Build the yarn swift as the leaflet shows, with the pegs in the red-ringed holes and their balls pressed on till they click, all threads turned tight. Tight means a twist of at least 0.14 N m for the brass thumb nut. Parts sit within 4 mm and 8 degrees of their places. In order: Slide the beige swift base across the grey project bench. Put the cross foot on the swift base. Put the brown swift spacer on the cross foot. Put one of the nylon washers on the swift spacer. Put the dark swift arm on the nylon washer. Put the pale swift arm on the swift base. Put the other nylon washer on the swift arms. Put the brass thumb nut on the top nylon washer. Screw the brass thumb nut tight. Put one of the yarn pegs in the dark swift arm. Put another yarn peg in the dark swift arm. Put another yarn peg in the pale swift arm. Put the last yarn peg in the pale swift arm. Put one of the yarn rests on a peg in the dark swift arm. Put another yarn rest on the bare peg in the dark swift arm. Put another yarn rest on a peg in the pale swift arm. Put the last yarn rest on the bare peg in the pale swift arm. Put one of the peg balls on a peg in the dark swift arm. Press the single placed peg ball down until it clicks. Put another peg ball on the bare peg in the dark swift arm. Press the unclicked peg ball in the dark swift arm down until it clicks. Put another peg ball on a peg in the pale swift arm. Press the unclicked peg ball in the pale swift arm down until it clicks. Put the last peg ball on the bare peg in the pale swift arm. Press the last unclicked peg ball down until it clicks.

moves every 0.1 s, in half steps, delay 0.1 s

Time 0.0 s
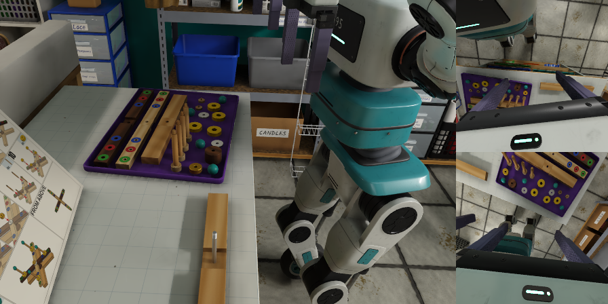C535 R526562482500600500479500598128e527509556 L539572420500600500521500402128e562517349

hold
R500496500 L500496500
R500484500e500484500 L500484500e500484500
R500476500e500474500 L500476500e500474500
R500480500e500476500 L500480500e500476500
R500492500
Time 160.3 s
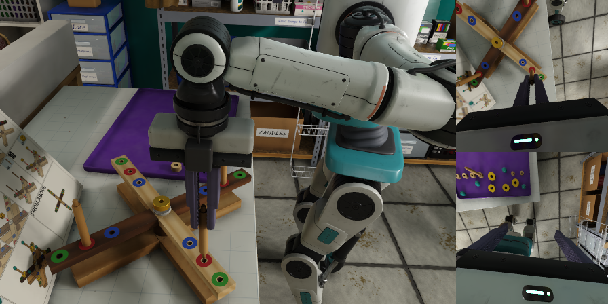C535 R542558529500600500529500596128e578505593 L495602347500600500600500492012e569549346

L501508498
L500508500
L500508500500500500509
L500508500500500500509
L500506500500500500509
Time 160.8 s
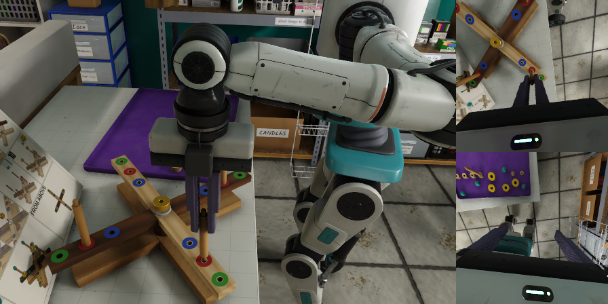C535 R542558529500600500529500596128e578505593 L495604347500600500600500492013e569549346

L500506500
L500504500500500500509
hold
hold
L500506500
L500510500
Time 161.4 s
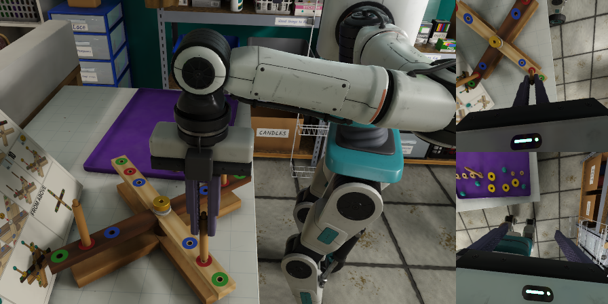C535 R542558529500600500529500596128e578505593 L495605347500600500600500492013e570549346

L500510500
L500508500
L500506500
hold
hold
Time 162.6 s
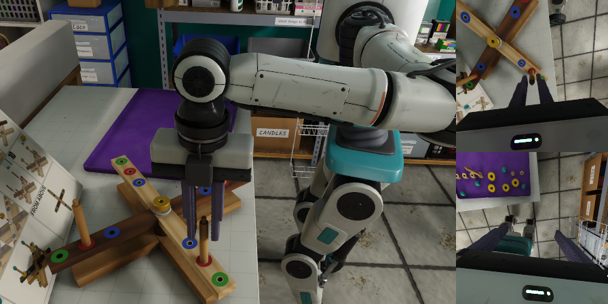C535 R542558529500600500529500596128e578505593 L495607347500600500600500492024e570549346

L499490502
L499474502
L500458500
L500446500
L499446511500498500500e488492501
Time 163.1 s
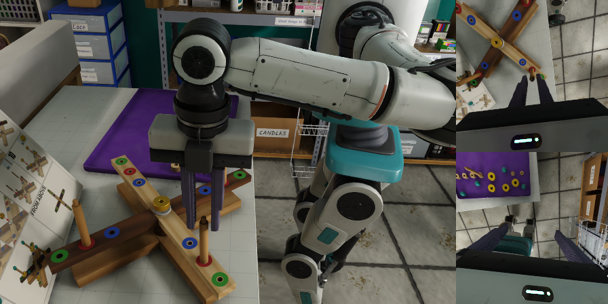C535 R542558529500600500529500596128e578505593 L495599347500600500600500492024e568548346

L495460531500494500500e490482502
L491474561500490500500e485474503
L486484587500484500500e478476504
L484492603500480500500e462498503
L482498606500480500500e449516502
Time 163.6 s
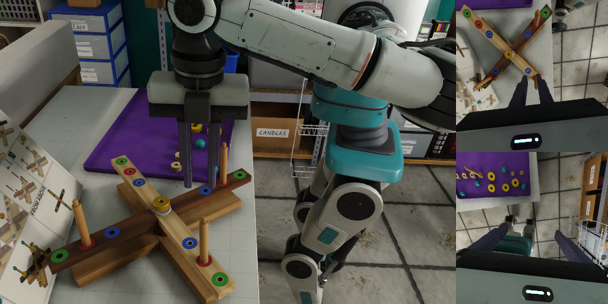C535 R542558529500600500529500596128e578505593 L492592365500600499600500504024e563544347

L482500606502480501500
L482502608503480499500
L483504609501480498500
L482508608500480500500
L482508606502480501500
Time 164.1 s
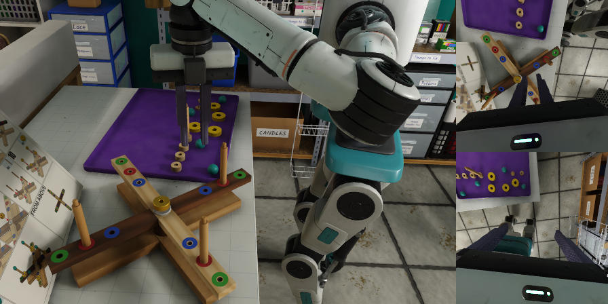C535 R542558529500600500529500596128e578505593 L488593394500600499597500522024e542552351

L484508607503480499500
L484508607503480499500e408530551
L482510606502480501500e417514554
L482510606502480501500e426496554
L484510607502480501500e431482558
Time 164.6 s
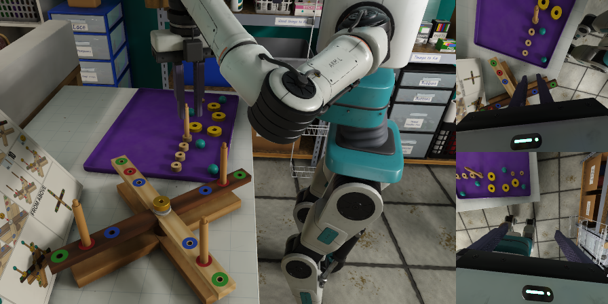C535 R542558529500600500529500596128e578505593 L483595424500600500592500540024e519558365

L482512606500480500500e434476560
Re500502500 L482514608502480501500e440468566
L482516606502480501500e447474567
L484518603502480501500e450488573
L485524592502482501500e458498571
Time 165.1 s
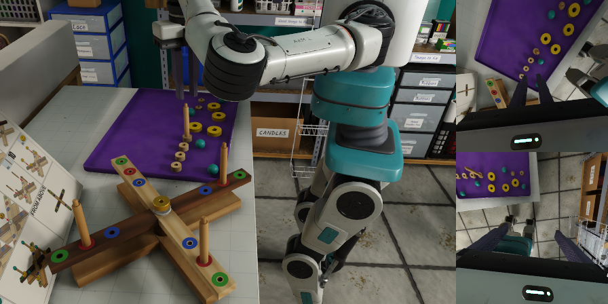C535 R542558529500600500529500596128e578504593 L479599453500600499582500557024e502551384

L487530572502488501500
L491530547502492501500
L496532520
L500524504
L501512498
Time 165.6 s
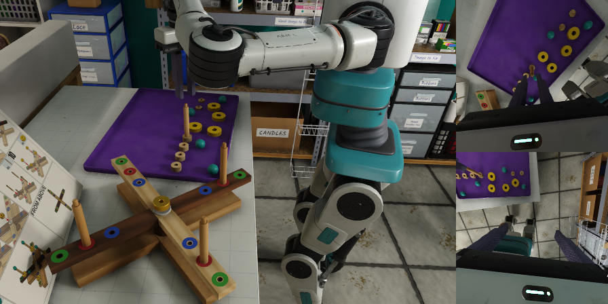C535 R542558529500600500529500596128e578505593 L477607464500600500578500562024e498554393

hold
hold
hold
L500516500
L500534500
L500544500
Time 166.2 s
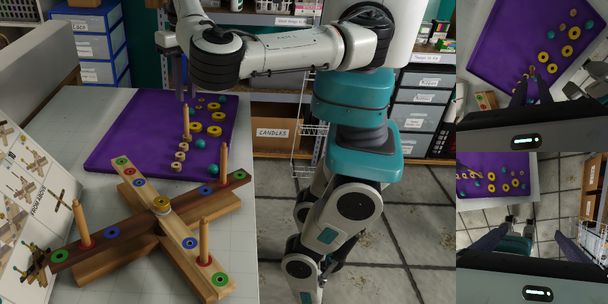C535 R542558529500600500529500596128e578505593 L477610464500600500578500562024e498556392

L499546502
L500542500
L500534500
L500520500
hold
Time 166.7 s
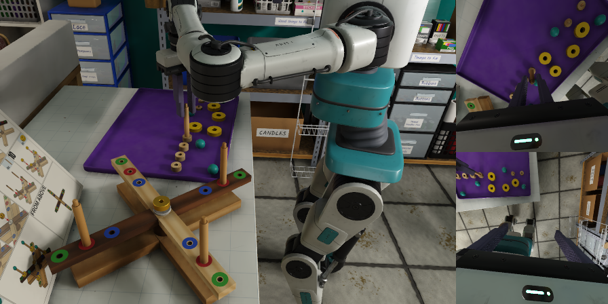C535 R542558529500600500529500596128e578505593 L477620464500600500578500562024e498560392

hold
L500498500500500500475
hold
hold
hold
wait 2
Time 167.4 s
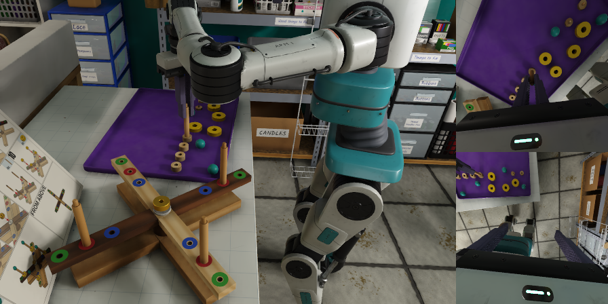C535 R542558529500600500529500596128e578505593 L477620464500600500578500562012e498560392

hold
L500490500
L500480500
L500474500
L499472497
L496464486500496500500
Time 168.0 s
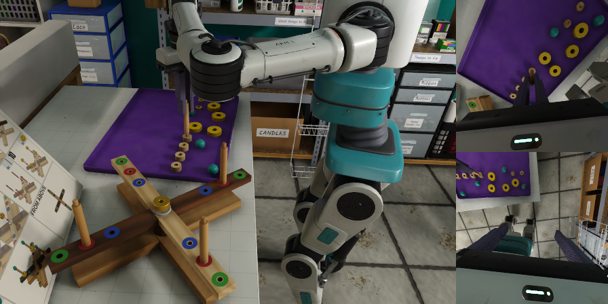C535 R542558529500600500529500596128e578505593 L477616464500600500579500562012e498558392

L488456471500488500500
L478454448500480500500
L469456427500474500500
L464460413500470500500
L462466410498468499500
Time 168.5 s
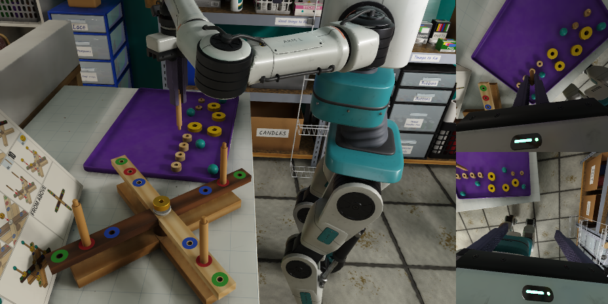C535 R542558529500600500529500596128e578505593 L471605450500600501567500574012e503554382

L462472410498468499500
L462476410498468499500
L462476410499468502500
L460478409499468502500e528486469
L460482409499468502500
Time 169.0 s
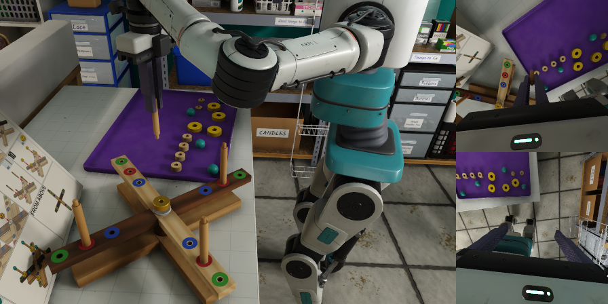C535 R542558529500600500529500596128e578505593 L461597426500600500542500591012e511551372

L463488412498468499500
L469498425498474499500
L475508444499480502500
L486520467499488502500
L495526488
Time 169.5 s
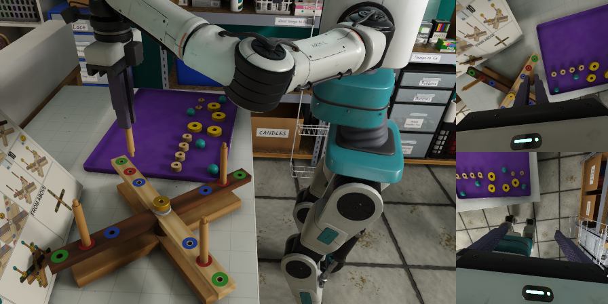C535 R542558529500600500529500596128e578505593 L452596406500600500518500598012e514551369

L499518497
L500506500
hold
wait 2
L500504500500500500509
L500508500
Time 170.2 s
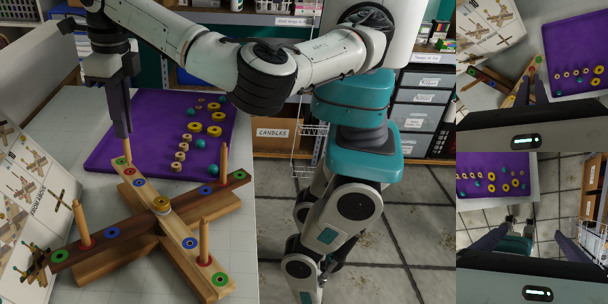C535 R542558529500600500529500596128e578505593 L452599405500600500518500598012e515552369

L500508500
L500508500
L500508500500500500509
L500510500500500500509
L500510500
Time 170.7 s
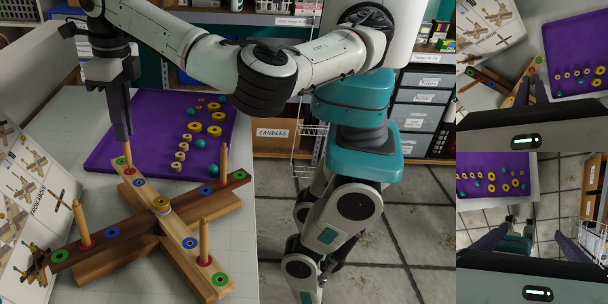C535 R542558529500600500529500596128e578505593 L452602405500600500518500598013e515553368

L498508499499500502509
L498508499
L500508500
L500508500
L500508500
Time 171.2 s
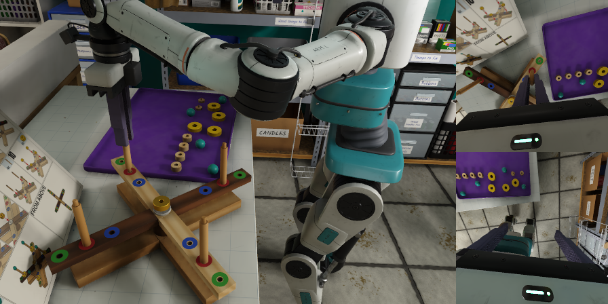C535 R542558529500600500529500596128e578505593 L452604405499600500518500598013e515553368

hold
hold
hold
L502504501
L502510501
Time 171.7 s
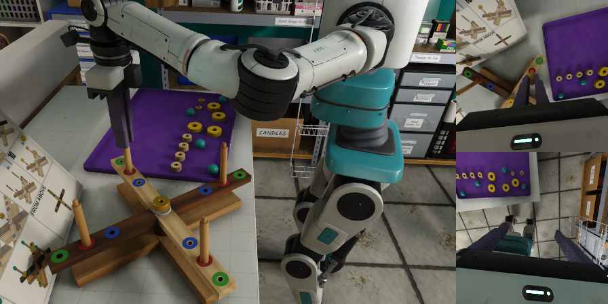C535 R542558529500600500529500596128e578505593 L452605405499600500518500598013e515554368

L500512500
L499510502
hold
hold
hold
L500500500501500498511
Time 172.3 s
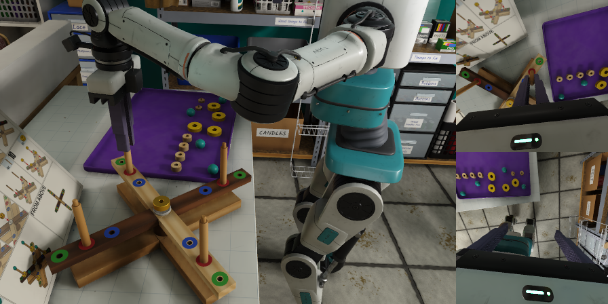C535 R542558529500600500529500596128e578505593 L452607405499600500518501598013e516554368

hold
L500500500500500500500
hold
hold
hold
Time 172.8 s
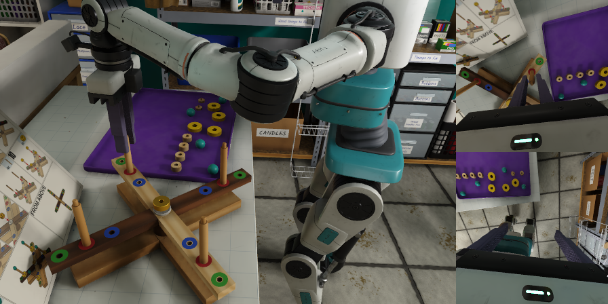C535 R542558529500600500529500596128e578505593 L452607405500600500518500598024e515554368

L500492500
L500476500
L500458500
L500444500
L503446504
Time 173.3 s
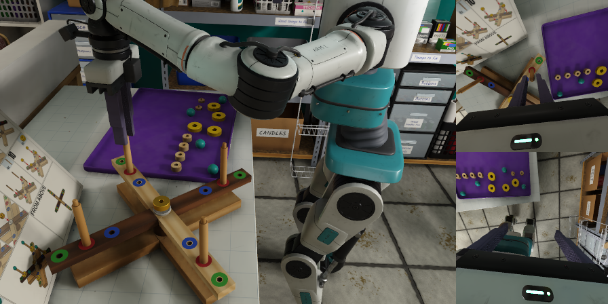C535 R542558529500600500529500596128e578505593 L452599405500600500518500598024e514552369

L506458510
L514472521
L523482537499498502500
L534494556501498503500
L546506572
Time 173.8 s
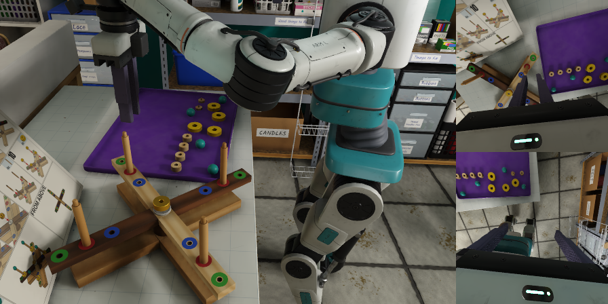C535 R542558529500600500529500596128e578505593 L457592413498600500517500599024e514550370

L551518579501500503527
L553526584e491502509
L554532583502498501500e489498512
L552534582502498501500e484502517
L550536581501500503500e479510523
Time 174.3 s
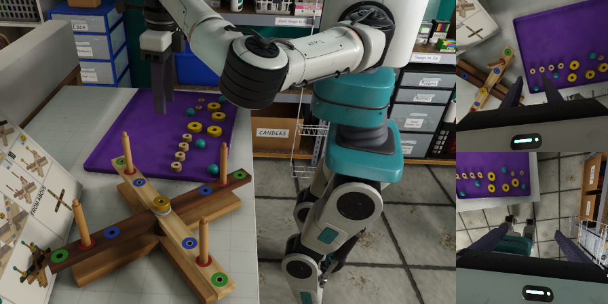C535 R542558529500600500530500596128e578505593 L471599436496600500516501599051e511551373

L550536581501500503500
L551540579502498501500
L548542580502498501500
L547544577
L548548575503500504500
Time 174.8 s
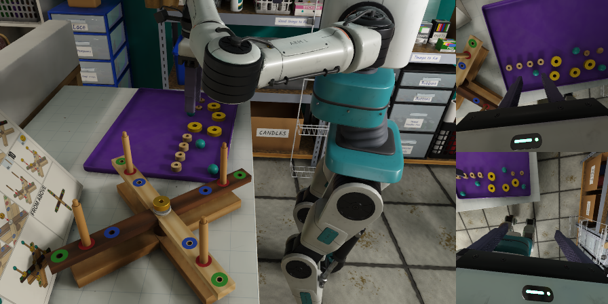C535 R542558529500600500529500596128e578505593 L485610457494600500515501599051e502555384

L546554572
L541560564502498501500
L532562551502498501500
L522560534
L512554520
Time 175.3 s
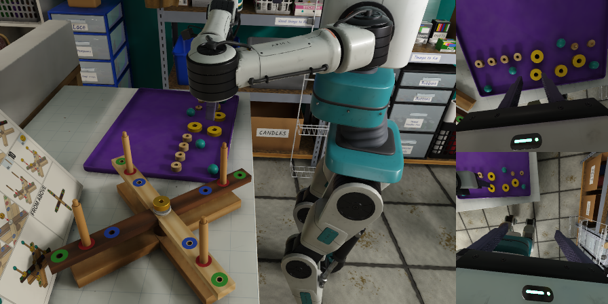C535 R542558529500600500529500596128e578505593 L495626473492600501514500599051e497563397

L505544507
L502530501
hold
L498502499
hold
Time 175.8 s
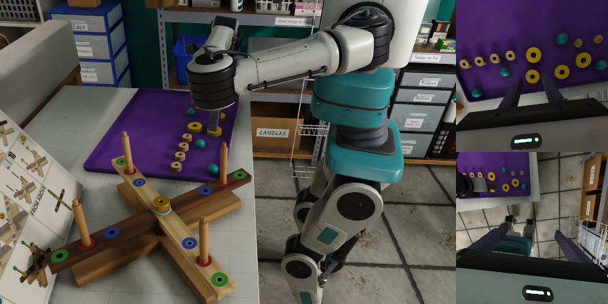C535 R542558529500600500529500596128e578505593 L496633474491600501514500599051e497566398

hold
L499514502
L501526503
L501530503
L500526500
L500516500
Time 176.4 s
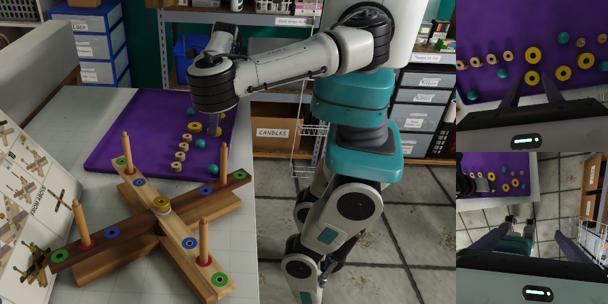C535 R542558529500600500529500596128e578505593 L496638474492600501514500599051e497569398

L500506500
hold
L500500500500500500460
L500500500500500500460
L500500500500500500460
hold
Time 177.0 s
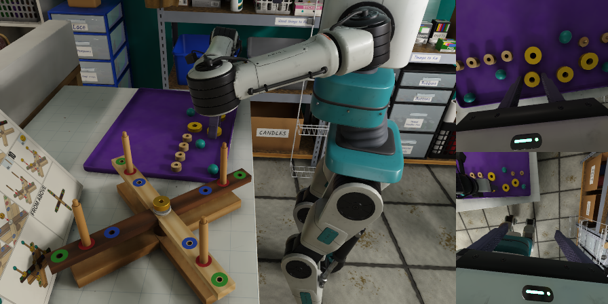C535 R542558529500600500529500596128e578505593 L495640474491600501514500599048e497569398

L500500500500500500460
L500500500500500500490
L501498498500500500490
L500486496500500500490
L498472490500498500500e499478493
L494460468500494500500
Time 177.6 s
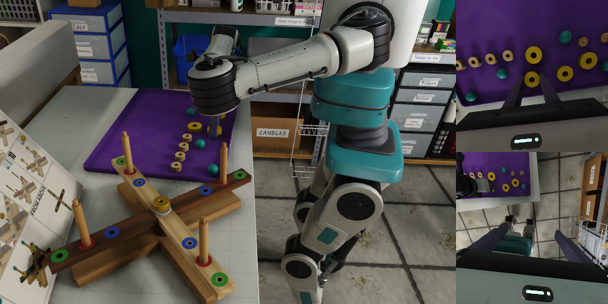C535 R542558529500600500529500596128e578505593 L495636473491600501513500599041e497567397

L491454441500490500500
L486450420500486500500
L482452409498482499500
L480456406498482499500
L478458405498482499500
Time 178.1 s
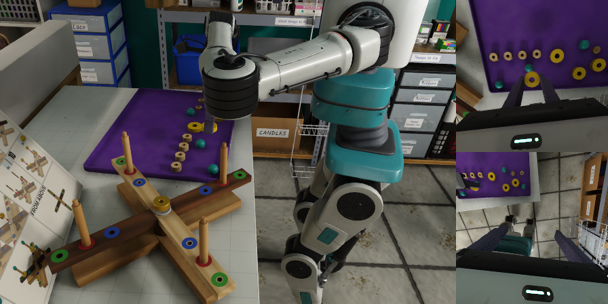C535 R542558529500600500529500596128e578505593 L491624452491600500500500600041e507560377

L475460406498482499500
L473462405498482499500
L472462404498482499500
L471462405499482502500
L468464406499480502500
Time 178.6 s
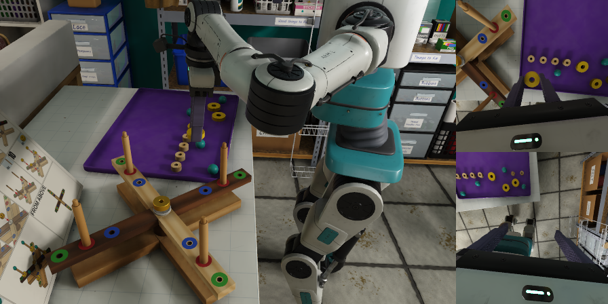C535 R542558529500600500529500596128e578505593 L485614428492600499484500599041e521556363

L466464405498480499500
L462464405498482499500
L461464407497482501500
L460464409499482502500
L457466410499480502500
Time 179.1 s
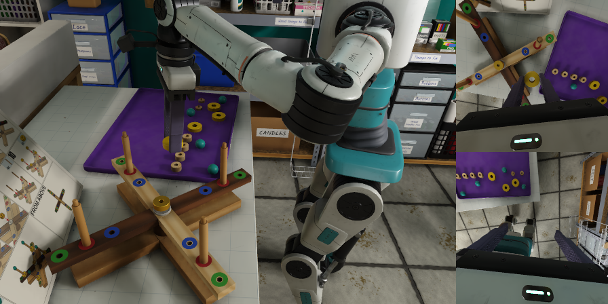C535 R542558529500600500529500596128e578505593 L474603400492600497466500594041e534554354

L456468409497480501500
L453468409498482499500
L450468410499482502500
L449470412499482502500e480492512
L446474413497480501500e473486517
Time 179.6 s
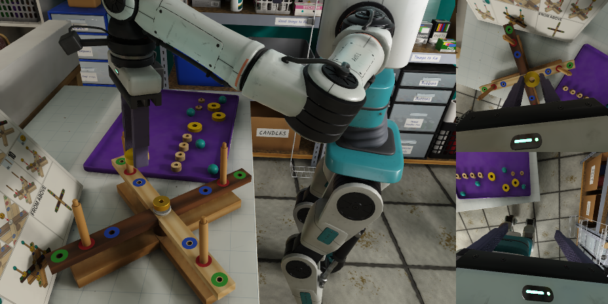C535 R542558529500600500529500596128e578505593 L461594375493600497449499586041e533553355

L445478416497482501500
L451488429497484501500
L463500446496488503500
L476512469496494503500
L490520488
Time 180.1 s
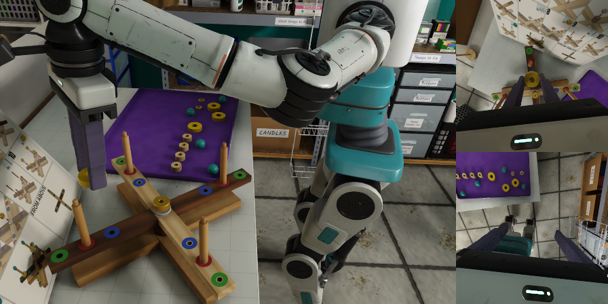C535 R542558529500600500529500596128e578505593 L450592359493600495439500579041e525551360

L496516498
hold
L500500500
hold
L498500499
L489500492
L481500485
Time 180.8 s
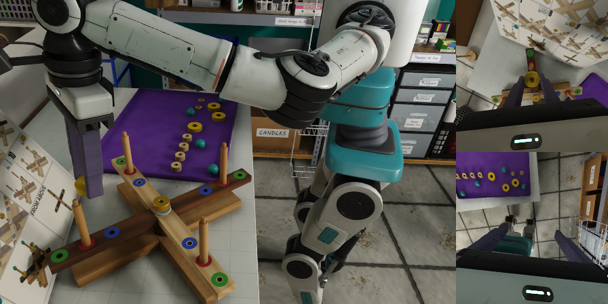C535 R542558529500600500529500596128e578505593 L449594358493600494439500579041e524551360

L476502485
L477506483
L485510490
L495514497
L500518500
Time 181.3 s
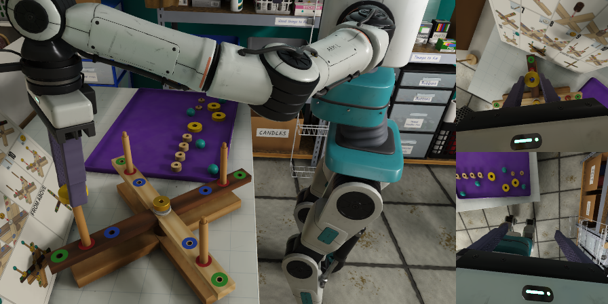C535 R542558529500600500529500596128e578505593 L444596354493600495439500579041e521551363

L500518500
L500514500
L500512500500498500500
L500510500
L500508500
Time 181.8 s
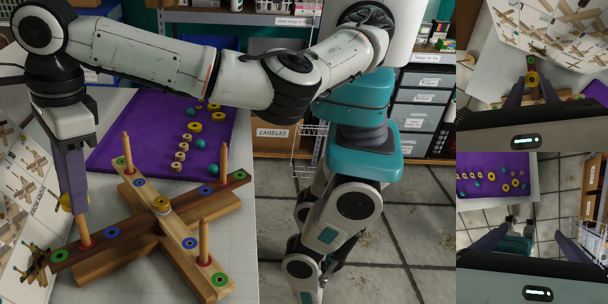C535 R542558529500600500529500596128e578505593 L444600354493600494438500579041e521552363

hold
L501502498
hold
L500500500
L500502500
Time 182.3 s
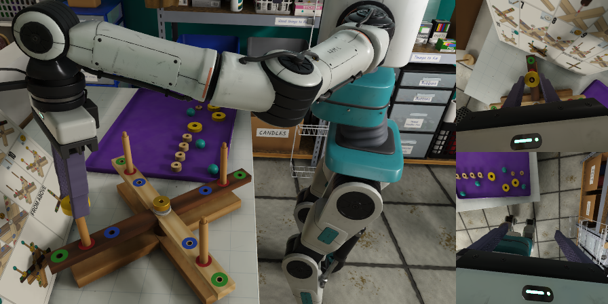C535 R542558529500600500529500596128e578505593 L444601354493600494438500579041e522552362

L500514500
L500528500
L500542500
L500552500
L500556500
